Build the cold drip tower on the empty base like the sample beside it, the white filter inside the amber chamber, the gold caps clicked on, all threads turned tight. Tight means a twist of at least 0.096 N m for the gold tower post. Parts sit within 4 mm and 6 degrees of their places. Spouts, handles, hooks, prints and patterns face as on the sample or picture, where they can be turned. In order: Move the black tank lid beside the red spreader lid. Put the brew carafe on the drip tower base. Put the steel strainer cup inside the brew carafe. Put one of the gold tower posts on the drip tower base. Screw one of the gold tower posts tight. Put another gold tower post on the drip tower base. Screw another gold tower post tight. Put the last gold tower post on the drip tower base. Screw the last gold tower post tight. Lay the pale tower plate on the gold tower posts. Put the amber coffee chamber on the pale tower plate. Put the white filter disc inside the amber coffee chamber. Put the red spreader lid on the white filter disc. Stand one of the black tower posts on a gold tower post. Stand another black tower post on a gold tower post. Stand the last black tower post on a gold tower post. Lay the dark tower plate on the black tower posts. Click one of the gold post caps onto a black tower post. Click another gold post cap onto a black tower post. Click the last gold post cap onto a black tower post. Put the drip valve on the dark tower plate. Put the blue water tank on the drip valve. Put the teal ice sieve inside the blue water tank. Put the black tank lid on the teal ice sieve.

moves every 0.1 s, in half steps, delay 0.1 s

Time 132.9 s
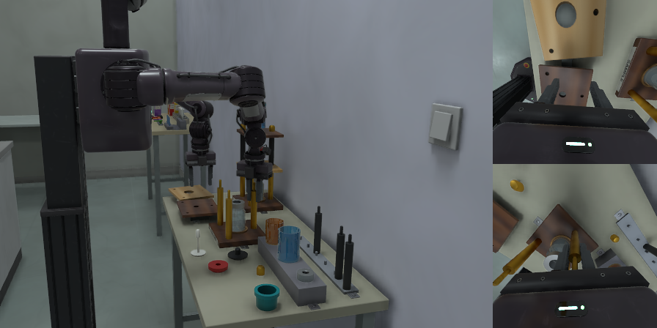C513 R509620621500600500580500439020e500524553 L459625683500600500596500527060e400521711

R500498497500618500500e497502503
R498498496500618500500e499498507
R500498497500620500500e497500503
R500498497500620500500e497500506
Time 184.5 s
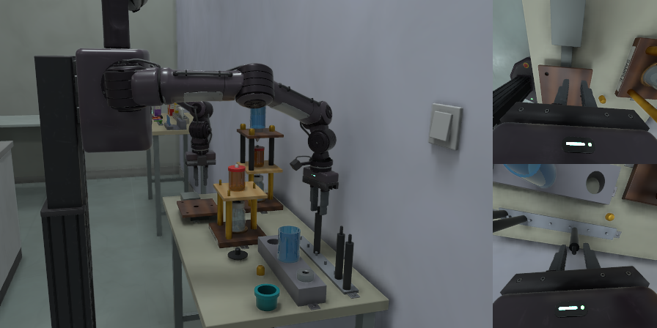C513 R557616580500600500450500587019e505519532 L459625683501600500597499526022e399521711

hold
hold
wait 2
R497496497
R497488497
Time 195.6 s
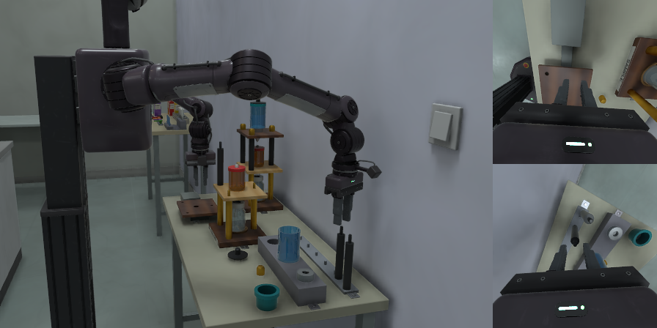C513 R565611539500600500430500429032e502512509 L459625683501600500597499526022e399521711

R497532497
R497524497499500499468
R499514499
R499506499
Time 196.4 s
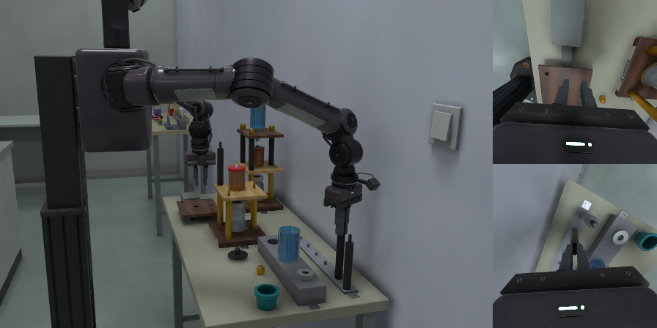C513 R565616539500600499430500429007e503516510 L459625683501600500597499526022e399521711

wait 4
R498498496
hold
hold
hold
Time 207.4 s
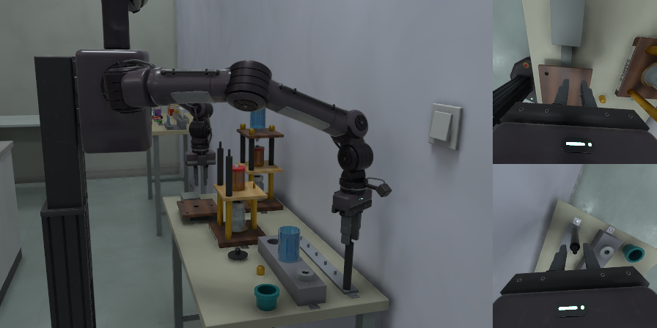C513 R568616524500600500429500429018e501517504 L459625683501600500597499526022e399522711

hold
hold
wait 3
R499496499
R499488499
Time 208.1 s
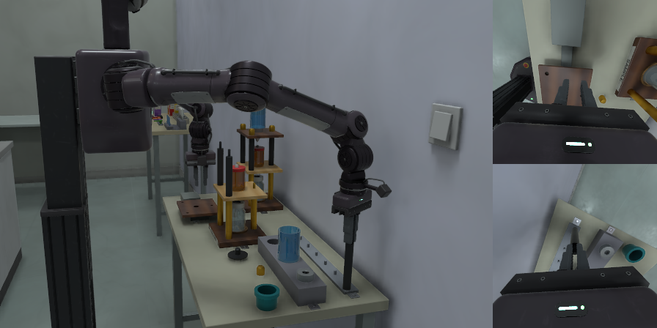C513 R568616524500600500429500429007e501517504 L459625683501600500597499526022e399522711

R497474500
R493458502
R490436507
R488418516
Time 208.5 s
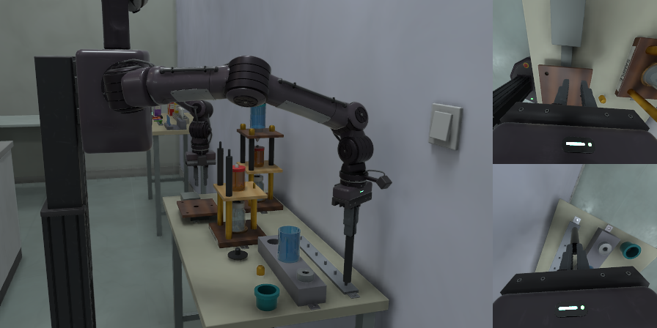C513 R567607525500600500429500429007e500512502 L459625683501600500597500526022e399522711

R478406532
R469404545
R459410560e492446509
R451420575e491438519
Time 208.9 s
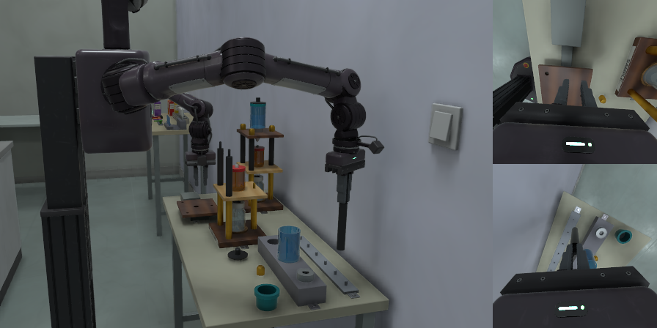C513 R561587535500600500429500429007e497502500 L459625683501600500597500526022e399521711

R446432586e491442527
R441446591e492448534
R439456596e495458540
R436462599e496460548
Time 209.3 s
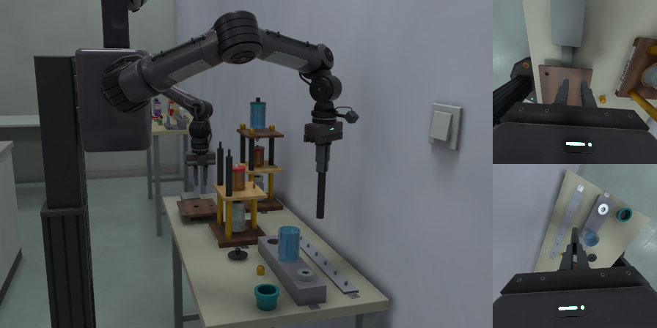C513 R549574555500600500429500429007e495490506 L459625683501600500597499526022e399521711

R436468599e497466552
R438472601e497470558
R436478602e497472564
R433482602e499482565
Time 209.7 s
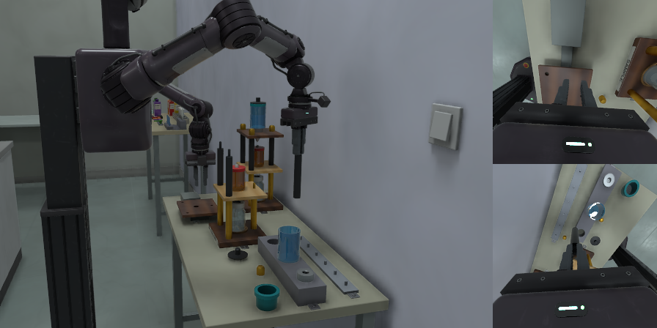C513 R535568578500600499429500429007e494482518 L459625683501600500597499526022e399521711

R435488601e500490569
R435492601e492484578
R436494602e488486582
R437496598e489498581
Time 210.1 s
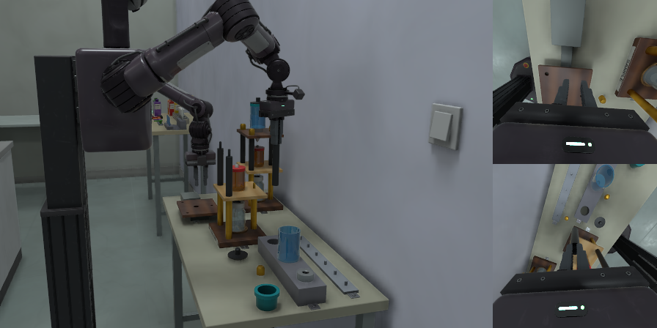C513 R521566601500600499429500429007e492478534 L459625683501600500597499526022e400521711

R441502588
R451506575
R466510553
R477510533
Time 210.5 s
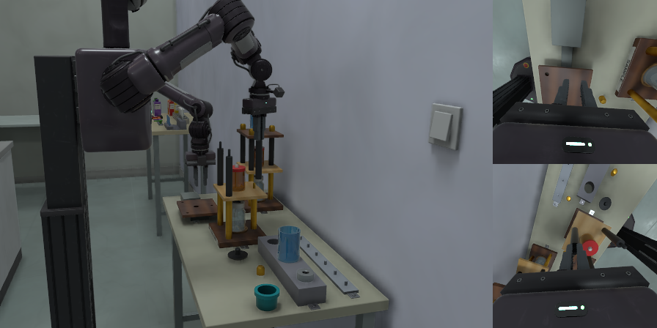C513 R511568619500600499429500429007e490480547 L459625683501600500597499526022e400521711

R485508516
R492506506
hold
hold
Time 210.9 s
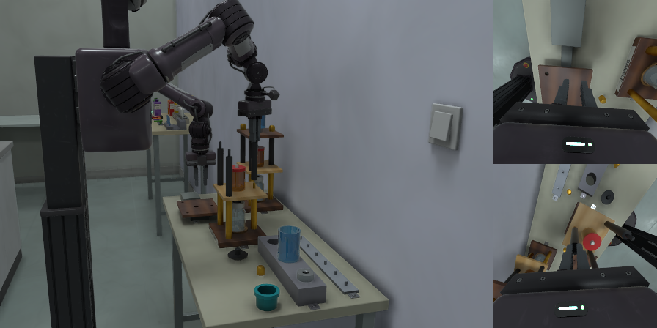C513 R509569621500600500429500429007e490482550 L459625683501600500597499526022e400521711

hold
hold
hold
R500498494
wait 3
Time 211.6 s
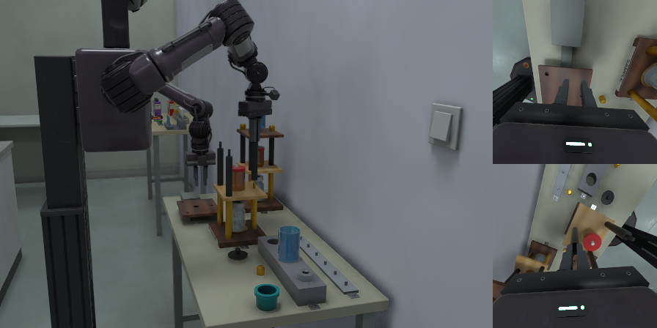C513 R509569621500600500430500429007e490482549 L459625683501600500597499526022e400521711

R497502497
R497506497
R499514499
R499520499
R498524496
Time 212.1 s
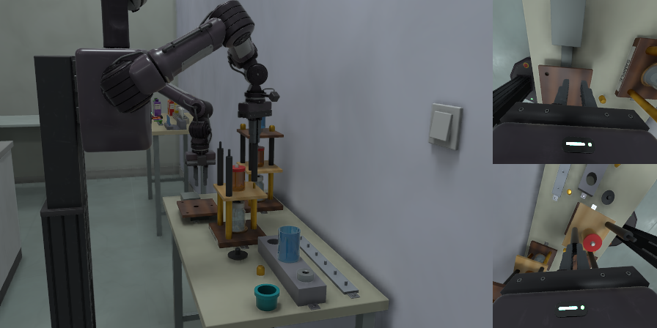C513 R509572621500600500430500429007e491483550 L459625683501600500597499526022e400521711

R498526496
R498528496
R498532496
R498530496
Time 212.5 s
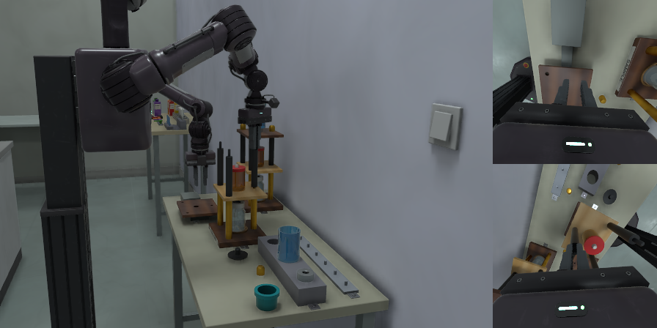C513 R509577621500600500429500429007e492486550 L459625683501600500597499526022e400521711

R498530496
R498532496
R498536496
hold
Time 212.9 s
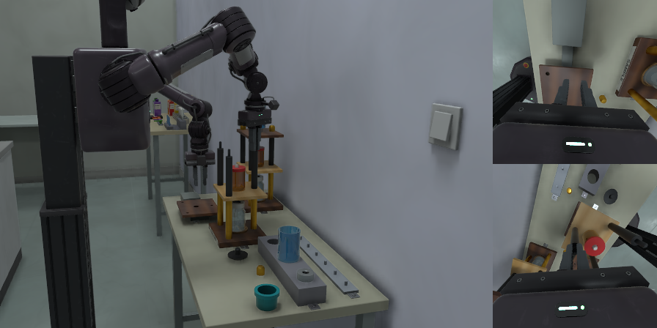C513 R509577621500600500429501429007e493486551 L459625683501600500597499526022e400521711

hold
R498518496e499502504
R498502496500500500517
R498498496
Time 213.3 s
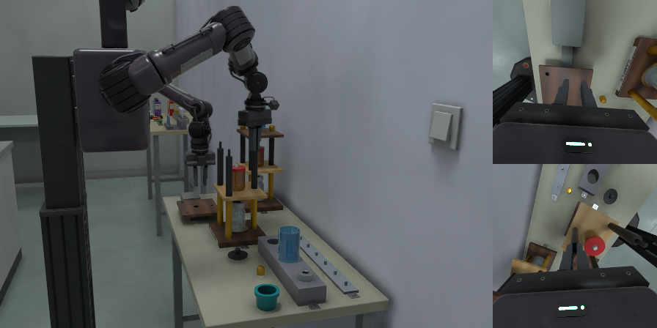C513 R509577621500600500429500429007e492485551 L459626683500600500597500526022e400521711

hold
hold
hold
hold
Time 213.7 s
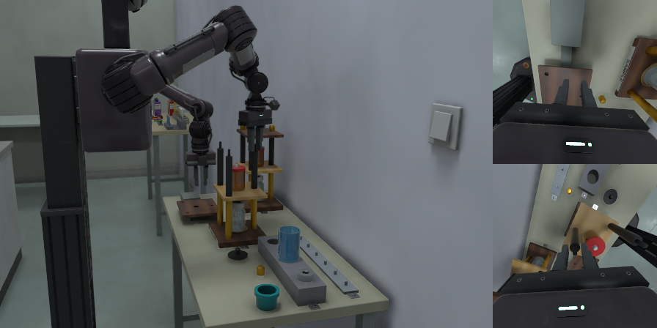C513 R509577621500600500429500429024e492485550 L459625683501600500597499526022e400521711

hold
hold
R497496497 L499494499
R497484497e499486507 L497484497e506484500
R497468497e499470507 L497468497e507468501
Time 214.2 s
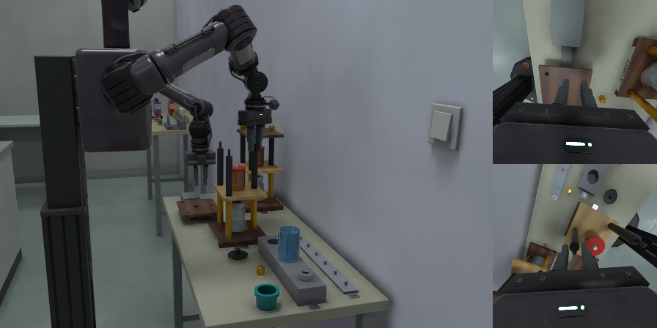C513 R509574621500600500429500429024e492484550 L459623683501600500597500526022e399520711

R498454496e499460507 L499454499e506458500
R498448496e497456506 L497446497e503458500
R497448497e497458506 L498448496e503458500
R497458497e499464507 L499458499e506460500
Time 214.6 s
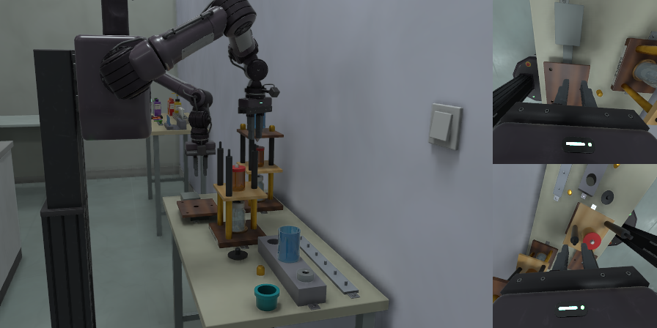C513 R509564621500600500429500429024e491474550 L459613683501600500597499526022e399510711

R500464497e500466508 L500464500e506462500
R500464497e500464508 L499462499e507462501
R497460497e499462507 L497458497e506460500
R496460496e500464506 L498460496e506460500
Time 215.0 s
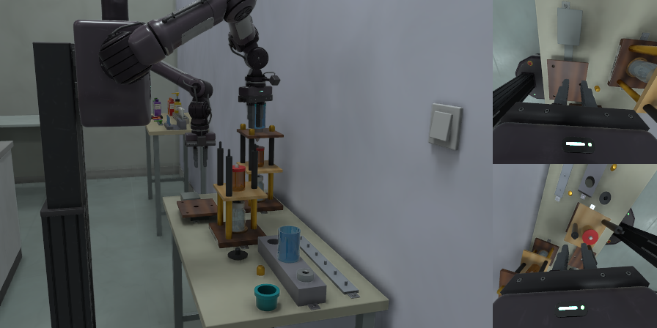C513 R509555621500600500429500429024e491465550 L459603683501600500597500526022e399502711

R497468497e502468507 L499468499e510462501
R498482496e503480508 L499482499e511472500
hold
hold
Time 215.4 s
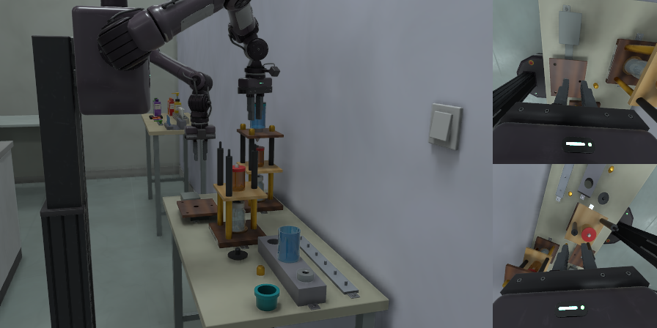C513 R509552621500600500429500429024e492460550 L459600683501600500597500526022e400496711

hold
hold
R497498494500500500521
R497506486500498500500 L491498492501502493500
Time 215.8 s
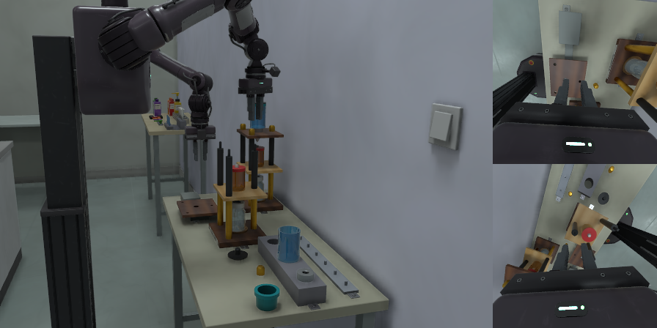C513 R509552621500600500429500429024e492460550 L459600683501600500597500526022e399496711

R498518473500494500500 L483500486504506484500
R499534452500490500500 L467506477508510472500
R498548435500488500500 L458510469507514460500
R498550432501488499500 L457512467507514457500e369498458
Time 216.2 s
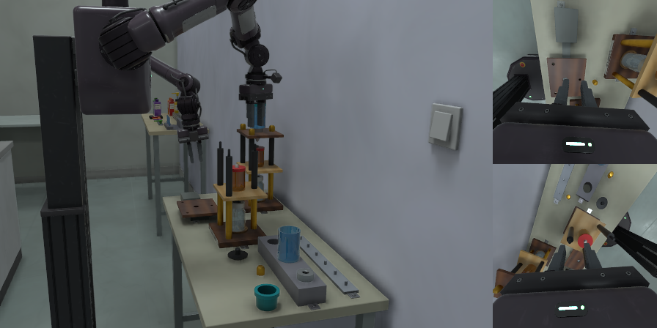C513 R510559612500600500434500425045e495462543 L453602679521598503596479519022e380499708

R498544438501488499500 L462514470506512462500e391486458
R501544441500488500500 L467516474505512463500
R503544445499488501500 L474518478505512463500
R502542449500490500500 L475522482503510465500e499486499
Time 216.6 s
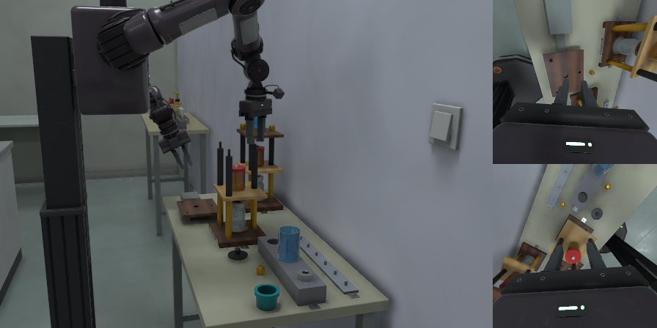C513 R509569599500600500441500419045e498465533 L446606673547588503588453509022e362495700

R502538449500490500500 L477526486505510466500e553496528
R500536450500490500500 L477526486505510466500e596514547
R501540446500490500500 L478530485503512465500
R500546439500488500500 L481538482502512460500
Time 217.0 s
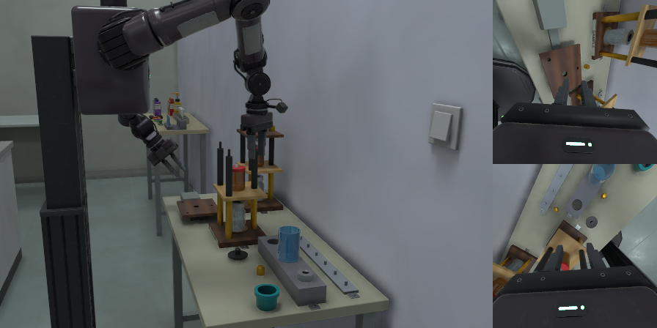C513 R510578588500600500448500415045e500468526 L441612670568574501574432501022e379498708

R500550434500486500500e509534453 L483542481500512456500e608628503
R498546438500488500500e509542450 L485538481498512459500e565628479
R499538446500490500500e506544453 L491534483496510463500e529608467
R499534452500490500500e503544456 L495530487496510466500e500590462
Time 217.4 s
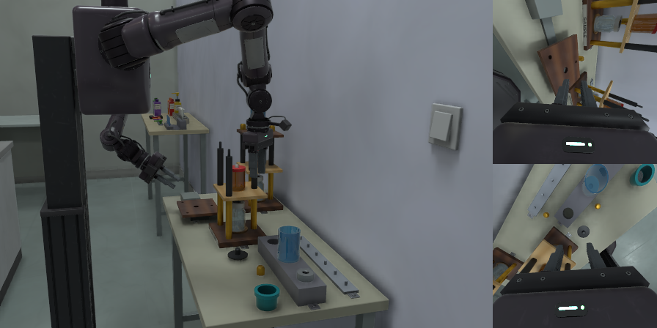C513 R510589576500600500456500410045e501477515 L438621666586550492550414496022e395524705

R500534453500492500500e500542456 L494532489496508469500e468574458
R500534453500492500500e498534462 L494532492496508472500e444564455
R499534455501490499500e495534462 L493532493498508473500e436556448
R499534455501490499500e492540459 L494532494498508476500e438556438
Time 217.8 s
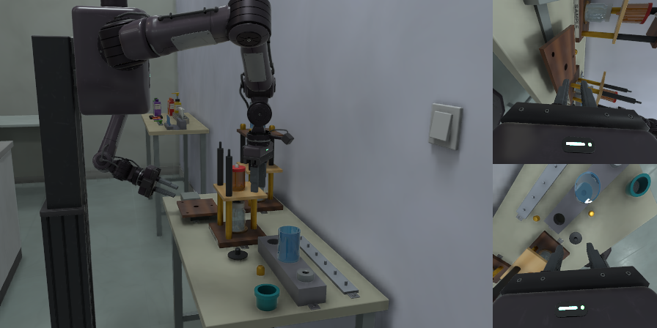C513 R511596566500600500463500407045e501485505 L437628664594529484529404496022e385540695

R500534453500492500500e490542458 L497530494497508475500e441560425
R502534455500492500500e488542461 L498530496497508475500e447566405
R500532459500492500500e486538465 L501524499498506479500e464562402
R501524467500494500500e489526473 L501518501498504484500e482550411
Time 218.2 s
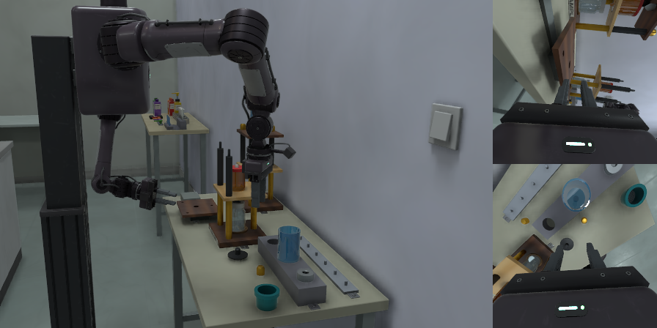C513 R511605555500600500469500405045e498493496 L437635663597510477509400498022e374553675

R499520472500496500500 L500518503500504489500e495544421
R499520475499496499500 L506518506501504490500e509540423
R499520475499494499500 L503516506501504490500e522538422
R499520475e490520479 L487516499497502492500e525530433
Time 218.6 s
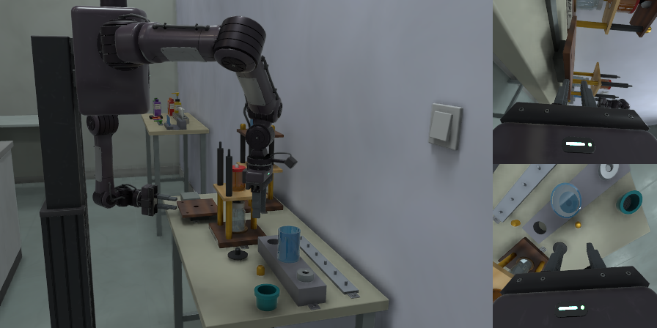C513 R511609551500600499472500404045e496496493 L438639664597503475503400498022e375563657

R499520475500496500500e485526475 L484516493
R498518476500496500500 L493508496498500496500
L499502501
hold
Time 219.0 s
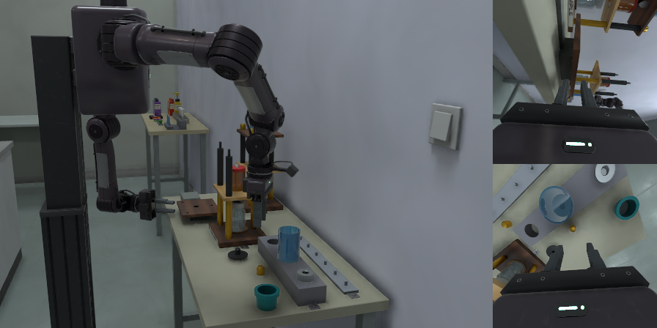C513 R511613546500600500475500403045e494500489 L436641663597500475500400500022e377565652

R499498501
hold
hold
hold
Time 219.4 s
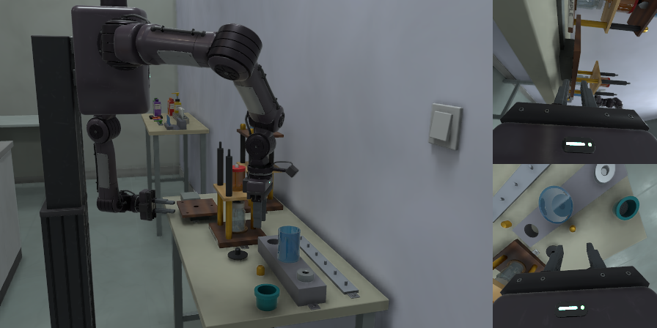C513 R511612546500600500475500403045e494500489 L436641663597500475500400500022e377565652

L501500499
L501500499
hold
L499498499
hold
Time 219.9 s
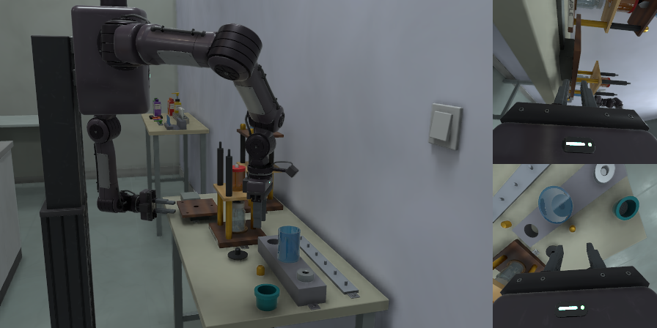C513 R511612546500600500475500403045e494500489 L436641663597500475500400500022e378565652

hold
L504500498
L511500497
L524500495
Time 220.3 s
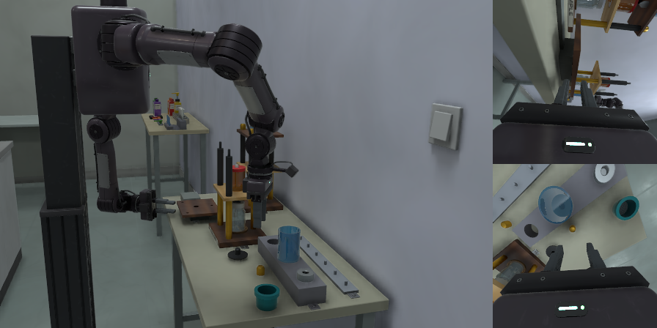C513 R511612546500600500475500403045e494500489 L438641663597500475500400500022e378565652

L531502494e510502510
L531500494e503498514
L528500494500500500478e500496517
R497498500 L520500494
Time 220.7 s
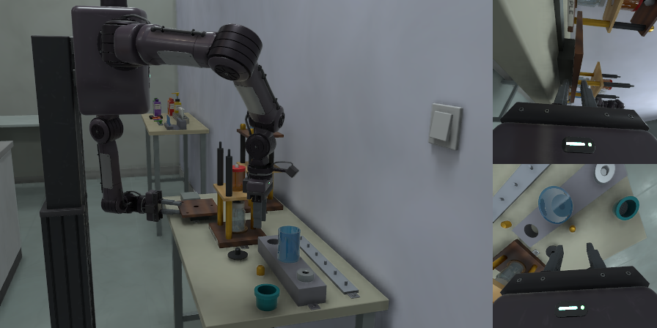C513 R511612546500600500475500403045e494500489 L444641661597500475500400500022e379565654

L510500496
hold
L500500500
hold
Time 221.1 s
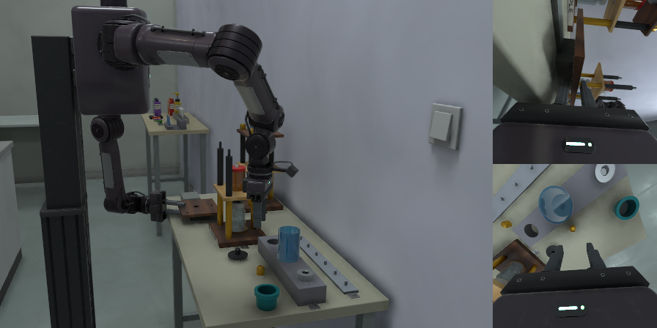C513 R511612546500600500475500403045e494500489 L446641661597500475500400500010e380565655

hold
hold
hold
L499494499
L499488499e485490522
